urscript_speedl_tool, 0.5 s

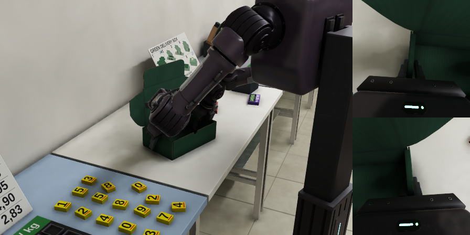R 88 758 1593, -30 91 29, 70 0 71, 9. L -84 756 1422, -30 91 30, 70 0 71, 17. Base. Camera 783, 0 41 91, 100 0 0

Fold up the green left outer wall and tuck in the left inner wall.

speedl(in_tool([0.001, 0.004, 0.002, 0.00, 0.00, 0.00]), a=5) # right
rq_move(255) # right
speedl(in_tool([0.001, 0.005, 0.001, 0.00, 0.00, 0.00]), a=5) # left
rq_move(216) # left
set_base([0.148, -0.183, 0.507])
